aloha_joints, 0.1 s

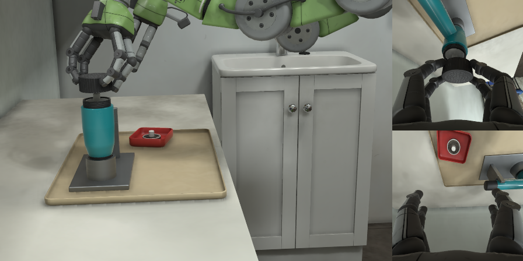R joints 4 -9 62 77 134 131 40, 580 -233 204, 44 -2 -90, 3 100 0, 126, tips 18 -75 147, 18 74 146, -18 74 147, -18 -74 146. L joints -29 38 24 54 88 150 106, 626 26 200, 22 41 -89, -88 48 0, 43, tips 18 29 146, 18 -29 145, -18 -29 146, -18 29 146. Torso joints 714. Base. Camera 492 1083 384, -4 -96 -26, -100 5 -2
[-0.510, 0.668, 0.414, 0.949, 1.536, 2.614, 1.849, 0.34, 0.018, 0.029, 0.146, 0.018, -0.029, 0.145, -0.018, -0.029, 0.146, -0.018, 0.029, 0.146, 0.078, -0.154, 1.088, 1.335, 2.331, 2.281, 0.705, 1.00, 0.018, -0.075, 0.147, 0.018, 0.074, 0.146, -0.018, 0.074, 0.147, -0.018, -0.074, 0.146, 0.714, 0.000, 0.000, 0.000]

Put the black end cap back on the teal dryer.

[-0.527, 0.696, 0.360, 0.951, 1.576, 2.574, 1.909, 0.22, 0.018, 0.004, 0.138, 0.021, 0.009, 0.129, -0.015, 0.009, 0.130, -0.015, -0.009, 0.129, 0.078, -0.154, 1.088, 1.335, 2.331, 2.282, 0.705, 1.00, 0.018, -0.074, 0.146, 0.018, 0.074, 0.147, -0.018, 0.074, 0.147, -0.018, -0.074, 0.146, 0.714, 0.000, 0.000, 0.000]
